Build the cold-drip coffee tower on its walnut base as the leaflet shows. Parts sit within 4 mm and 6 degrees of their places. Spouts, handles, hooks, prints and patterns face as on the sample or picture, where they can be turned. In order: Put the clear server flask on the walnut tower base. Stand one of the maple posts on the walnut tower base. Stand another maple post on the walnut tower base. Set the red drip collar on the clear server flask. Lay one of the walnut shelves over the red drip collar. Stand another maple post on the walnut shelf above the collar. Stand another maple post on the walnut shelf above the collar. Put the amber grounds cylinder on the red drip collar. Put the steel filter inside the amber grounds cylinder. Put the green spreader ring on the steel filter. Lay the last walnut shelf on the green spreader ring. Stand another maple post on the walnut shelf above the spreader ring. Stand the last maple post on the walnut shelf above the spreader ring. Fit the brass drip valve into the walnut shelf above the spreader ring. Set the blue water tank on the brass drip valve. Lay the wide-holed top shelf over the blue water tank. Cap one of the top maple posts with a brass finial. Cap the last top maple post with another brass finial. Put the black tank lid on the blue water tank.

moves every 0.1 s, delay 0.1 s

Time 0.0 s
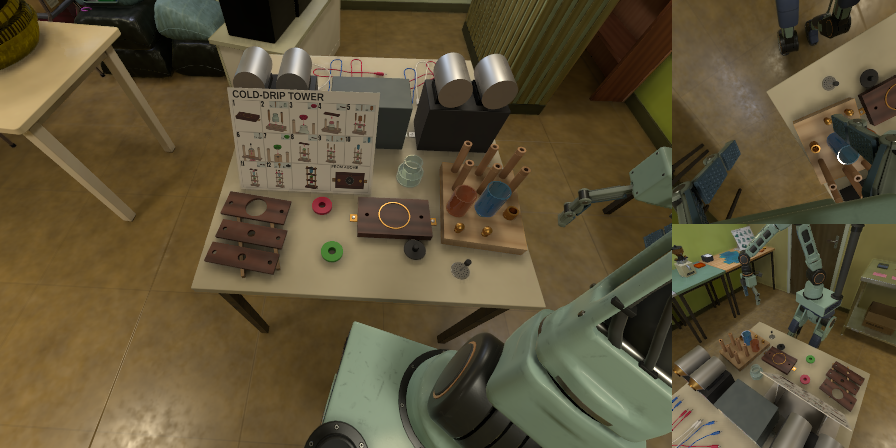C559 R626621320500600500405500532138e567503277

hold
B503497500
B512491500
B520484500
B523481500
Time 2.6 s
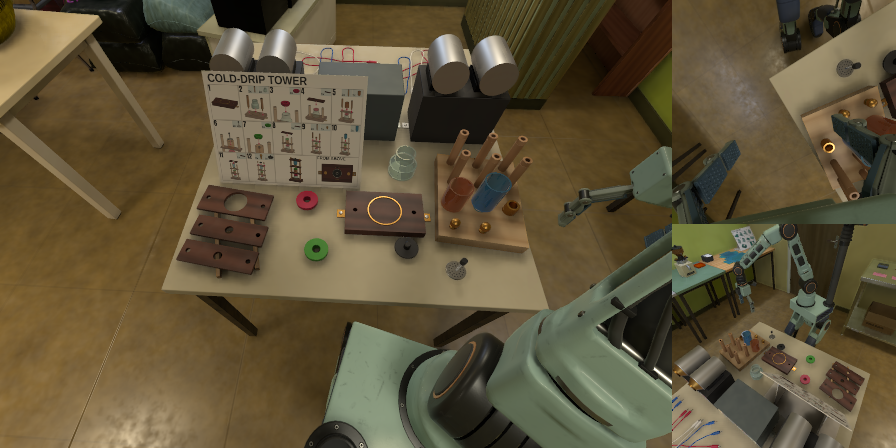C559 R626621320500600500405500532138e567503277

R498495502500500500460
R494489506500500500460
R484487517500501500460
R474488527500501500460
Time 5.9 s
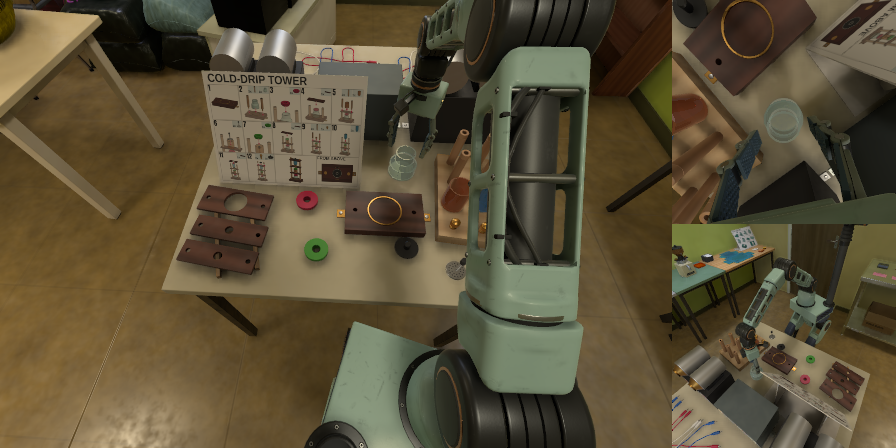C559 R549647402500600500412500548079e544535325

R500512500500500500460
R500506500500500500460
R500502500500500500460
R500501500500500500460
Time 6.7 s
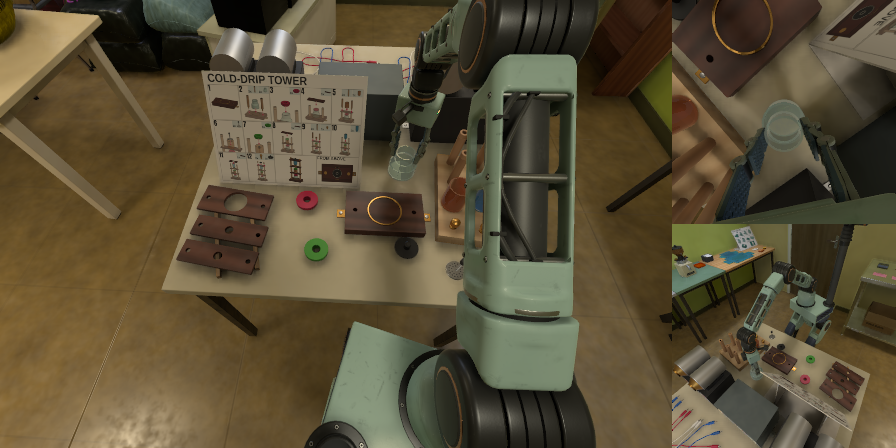C559 R549652402500600500412500548055e544537326

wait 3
R500495500
R499489498
R497480492500501500500
R493475483
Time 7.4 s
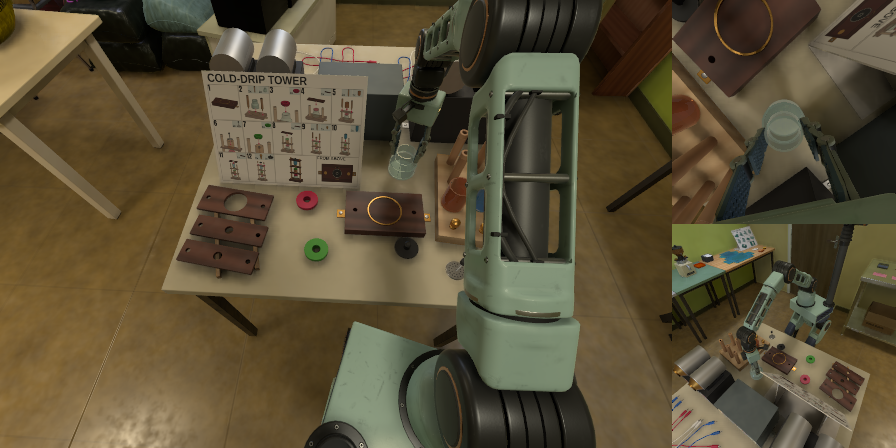C559 R549649401500600500412500548055e543534324

R488475472500503500500
R484479462500505500500
R482483457499506500500
R481486455499507500500
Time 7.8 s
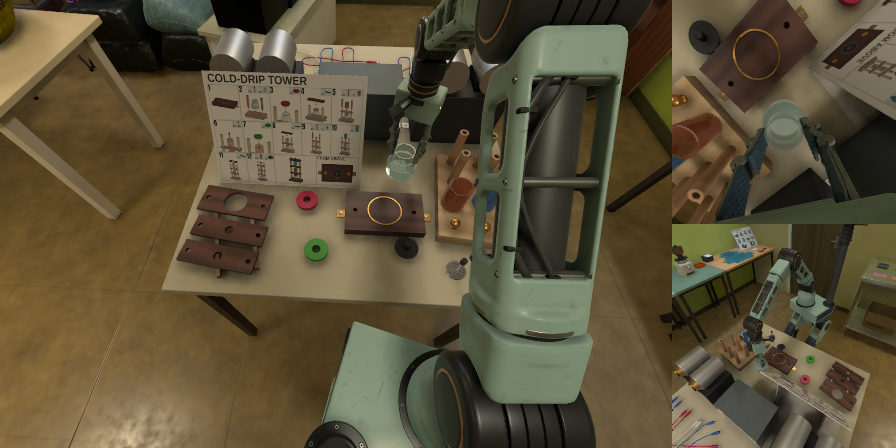C559 R543639387500600501415500553055e539519312

R481491456499507500500
R482496456499506500500
R484505461499504500500
R488513470499503500500
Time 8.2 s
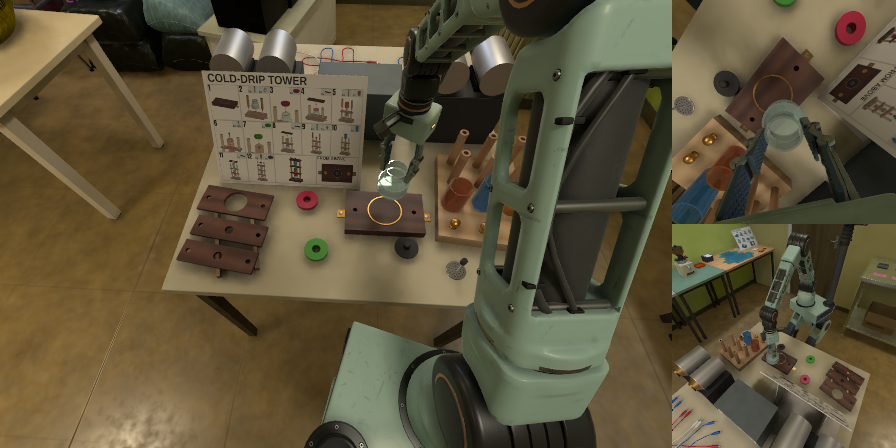C559 R535636368500600501420500561055e535510300

R492516482
R497512492
R499507498
hold
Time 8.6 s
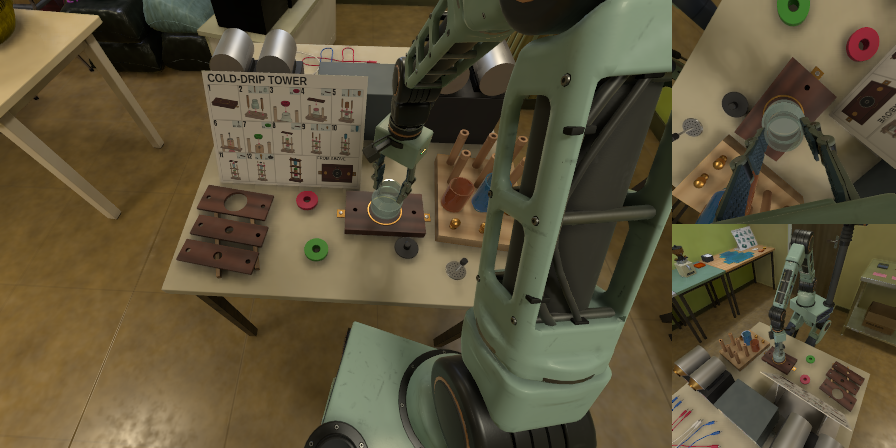C559 R532642361500600500422500562055e534510300

hold
R500499500
hold
R500502500
R500504500
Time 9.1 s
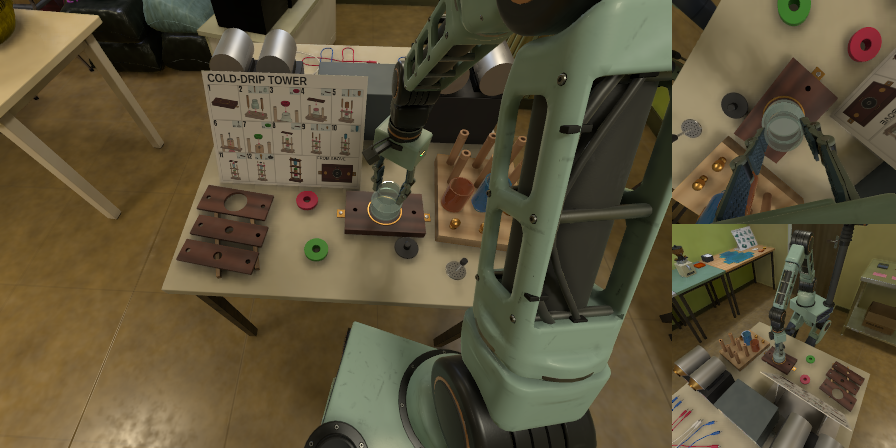C559 R532643361500600500422500562055e534510300

R500505500
R500506500
R500506499
R500504499
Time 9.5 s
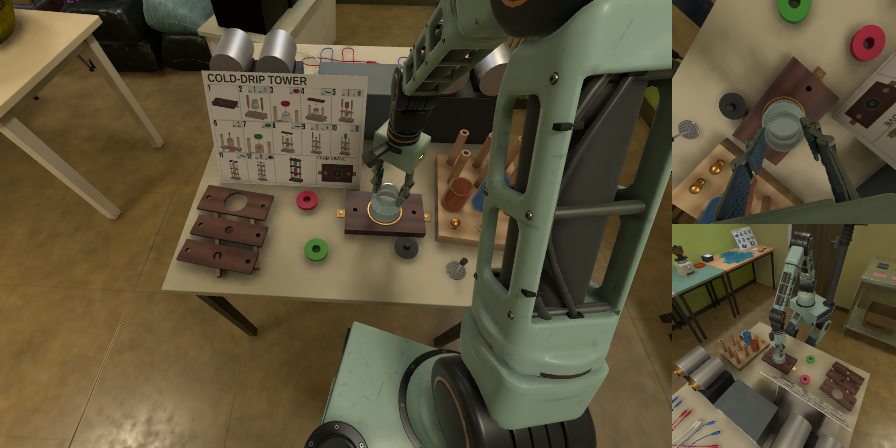C559 R532646361500600500422500562055e534511302

hold
hold
R500501500500500500514
hold
hold
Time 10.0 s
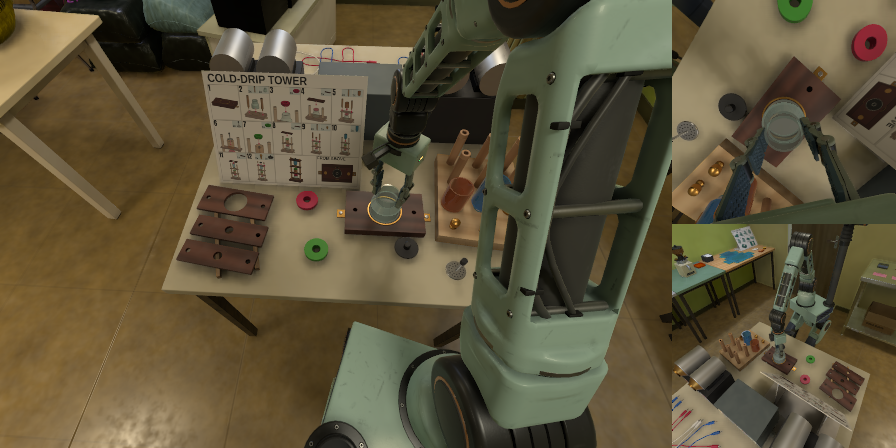C559 R532646361500600500422500562055e534511302

hold
hold
hold
R500497500
R500491500
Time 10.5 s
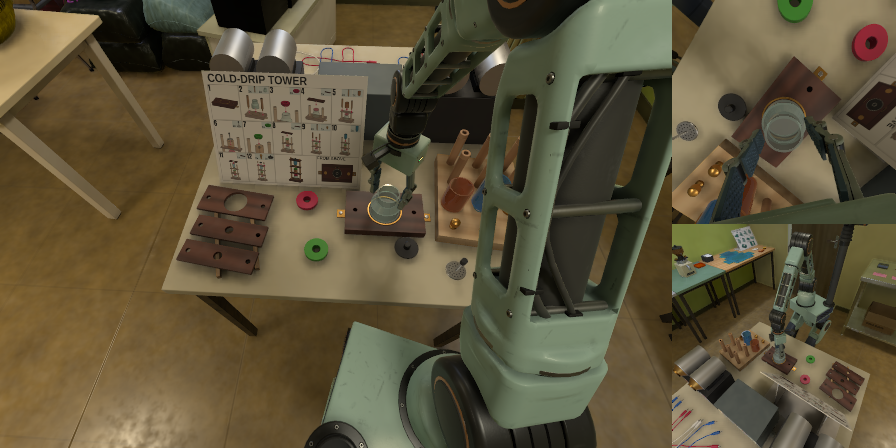C559 R532646361500600500422500562069e534511302

R503482501
R507474503
R516471508500502500500
R529473514500503500500
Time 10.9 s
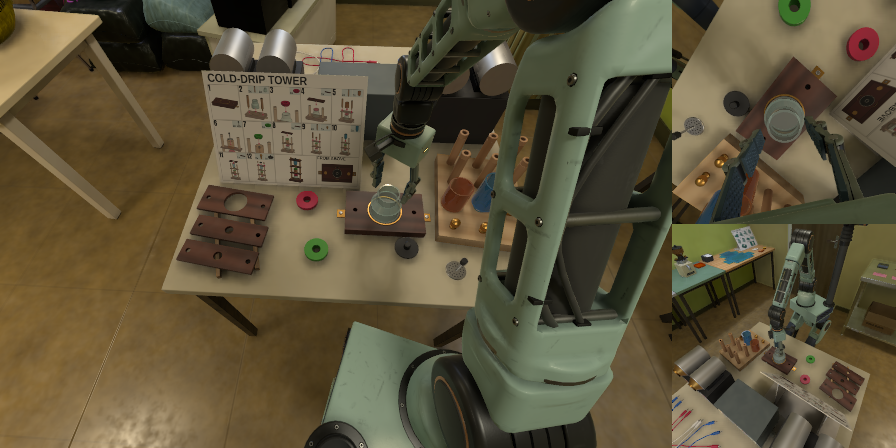C559 R534637362500600500422500562069e536508297

R539475519500504500500
R544478520500505500500
R544482520499506500476
R545484521499506500500
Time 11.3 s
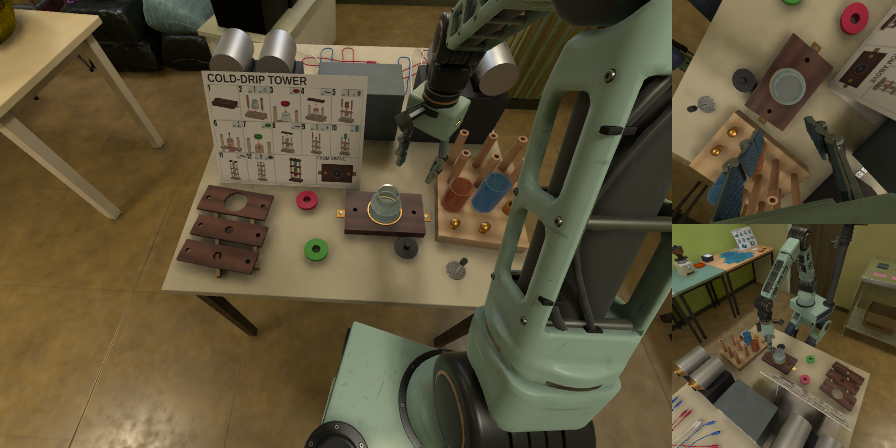C559 R551627370500600500426500568069e542509298

R546486522500505500500
R547488522500505500500
R545496520500505499500
R539509518501504499500
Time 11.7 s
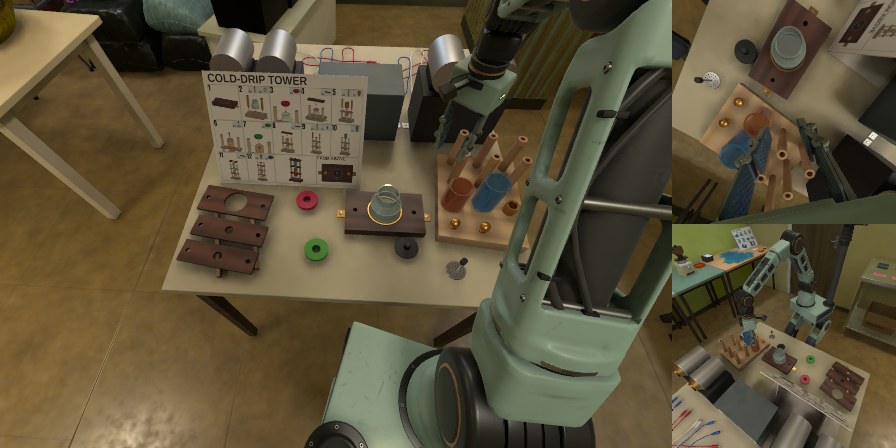C559 R571621379500600499432500573045e549514305

R527516513501502500500
R514516507
R503511502
hold
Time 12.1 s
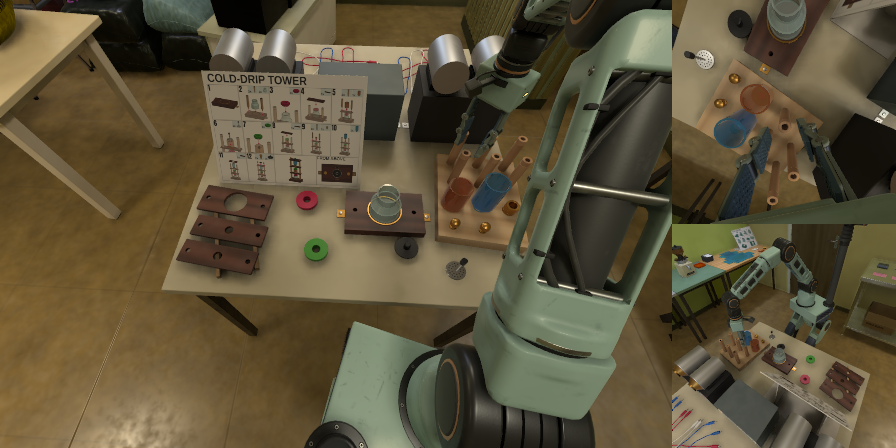C559 R581627384499600499434500575045e553519310

hold
hold
hold
R501505501
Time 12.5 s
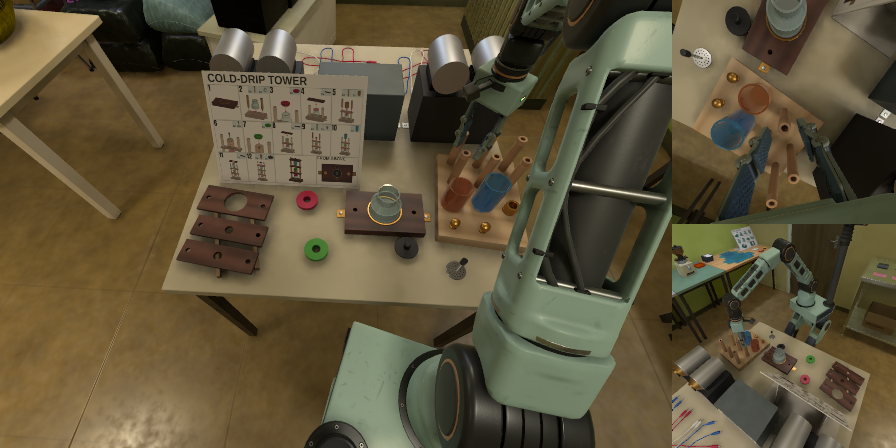C559 R581628384500600500434500575045e553519310

R502510501
R501517501
R500521500
R500519500
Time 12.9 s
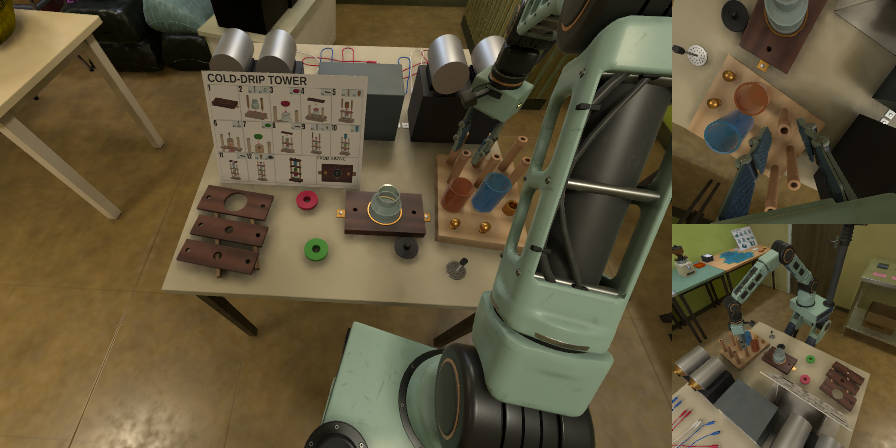C559 R581634384500600500434500575045e554521313

R500513500500500500460
R500507500500500500460
R499503500500500500460
R500500500500500500465
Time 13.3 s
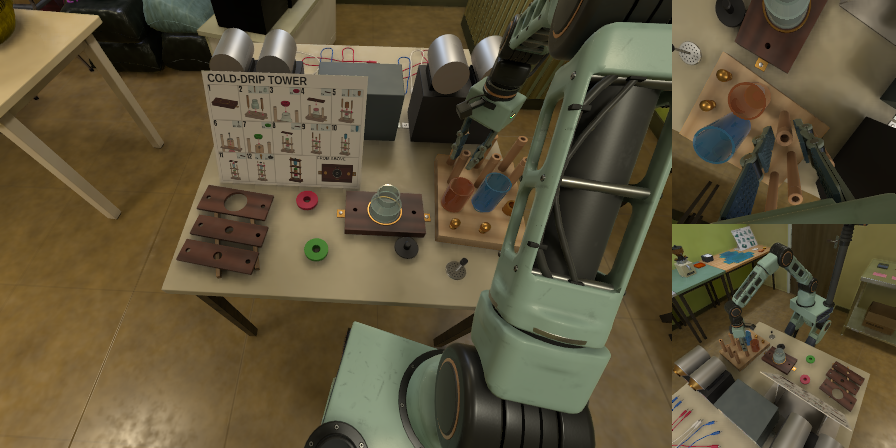C559 R581638384500600500434500575023e555523314

hold
hold
hold
hold
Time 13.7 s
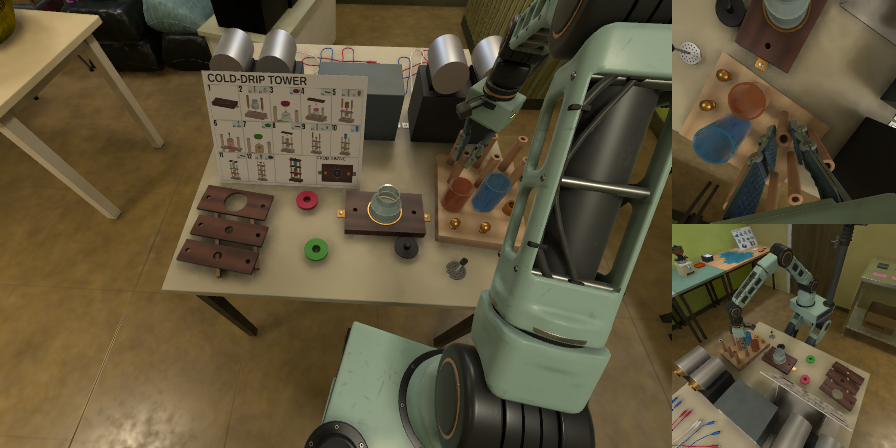C559 R581638384500600499434500575021e555523314

R500494500
R499487500
R496479500
R491475500
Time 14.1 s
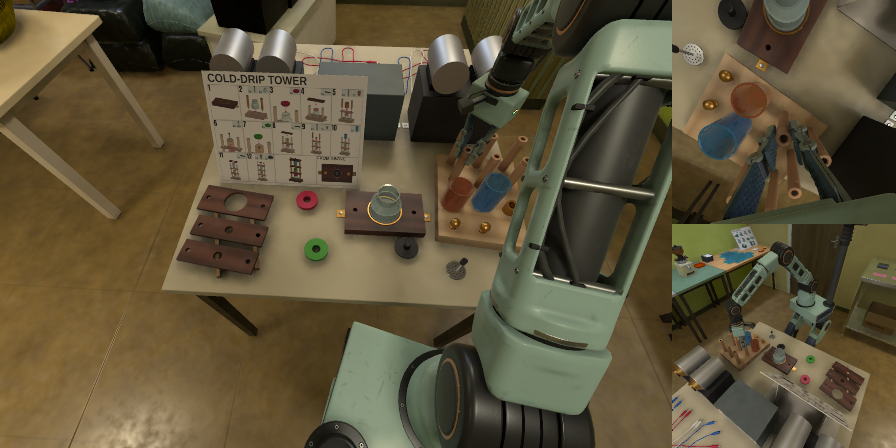C559 R581634384500600500434500575021e554522313

R476477499500501500500
R462481497500502500500
R452487497500503500500
R449491497500504500500
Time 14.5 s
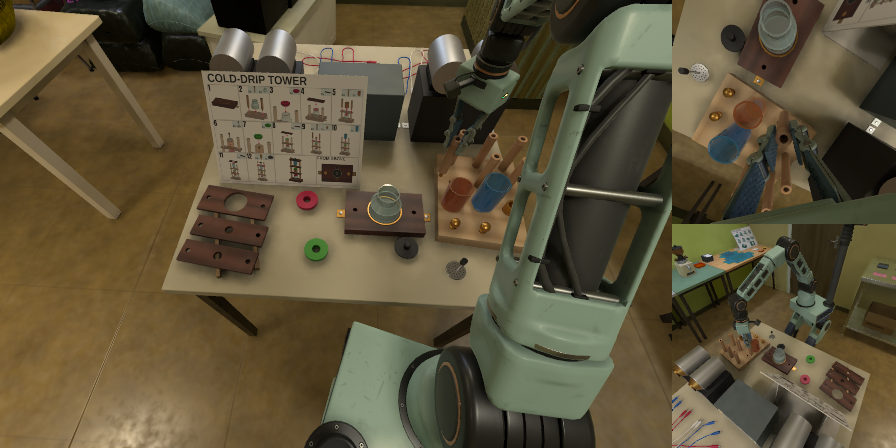C559 R566624383500600500436500577021e546515307

R448494496499504500500
R448495495499504500500
R448496494500504501500
R448496493500503501500
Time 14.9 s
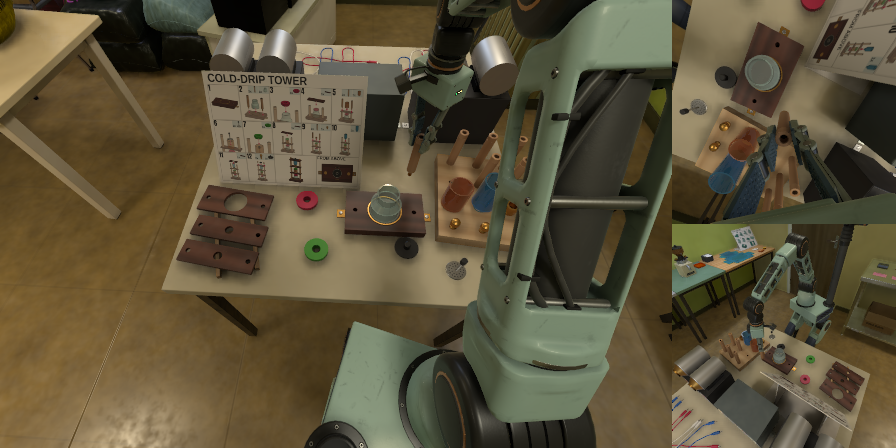C559 R543622381500600500441500581021e537512303

R450498489500503500500
R451500485500504500500
R455505477500504501500
R461511471500503501500
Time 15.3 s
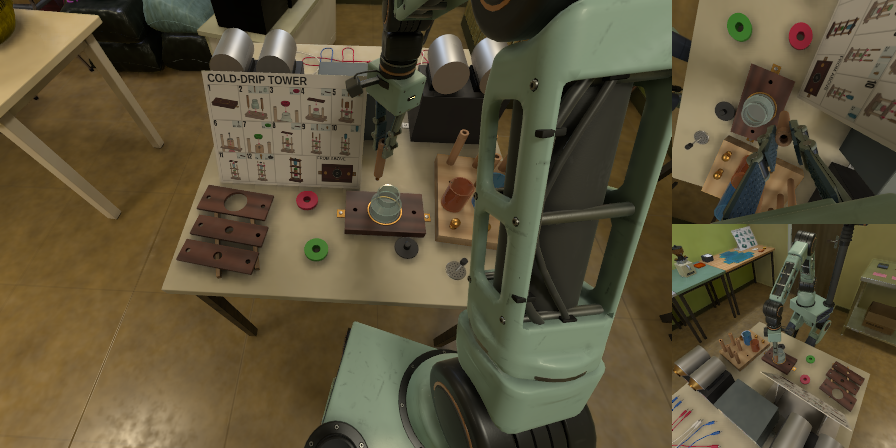C559 R522623374500600500445500584021e529509298

R472518468500502501500
R481521471499502500500
R490520481
R496515492
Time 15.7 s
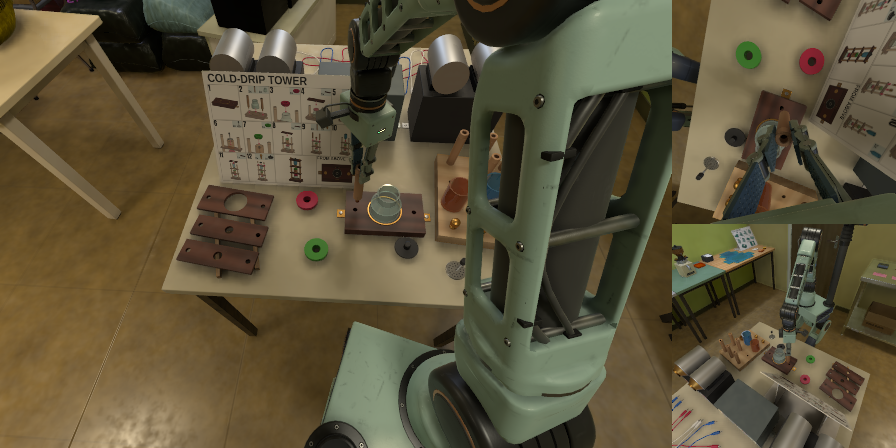C559 R513631363500600500448500585021e526508295

R500508498
hold
hold
hold
R500502501
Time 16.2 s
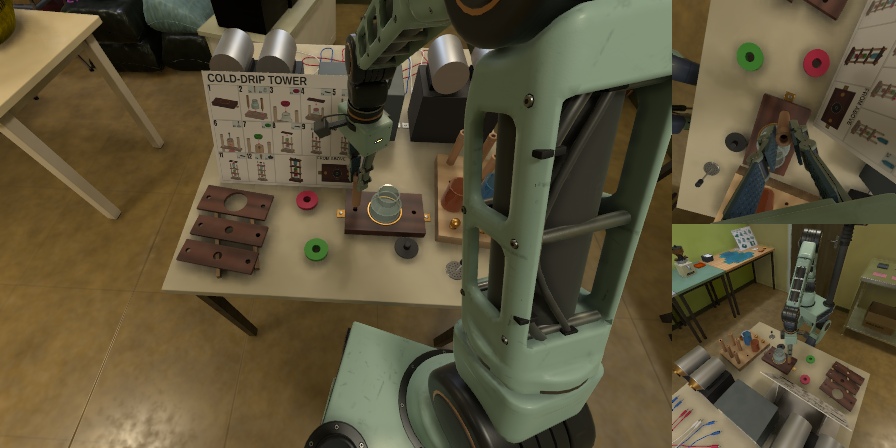C559 R513633362500600499448501585021e525508295

R500504501
R500506500
R500506500500500499500
R500507500
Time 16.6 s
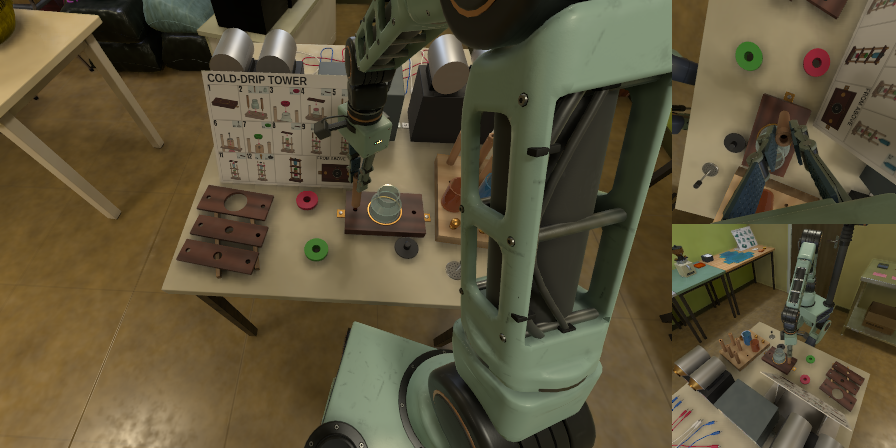C559 R513635362500600499448501585021e525509297

R500508500
R500510499
R500512499
R501515499
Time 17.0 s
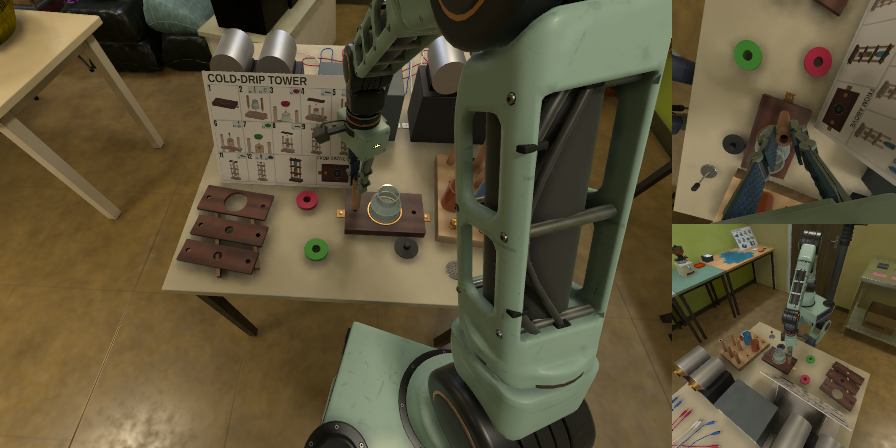C559 R512637363501600499448501585021e524510298

R501517499
R501517499
R501516499
hold
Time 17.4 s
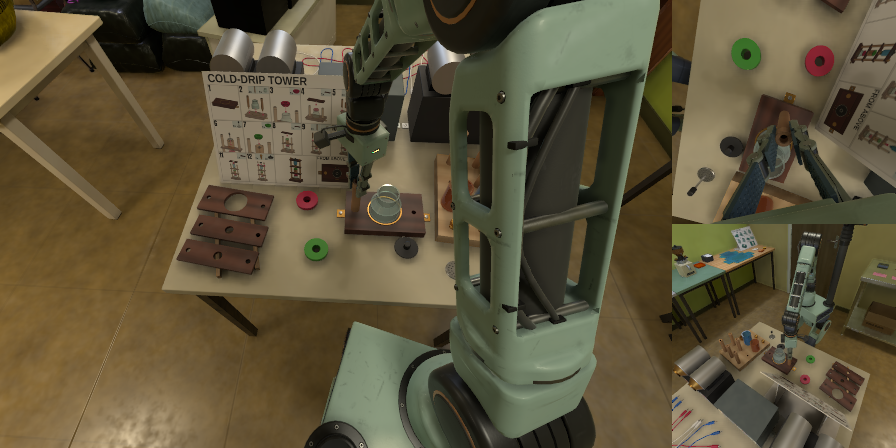C559 R512640363501600499448501585021e524511300

hold
R500506499
R500501500500500500513
R500500500
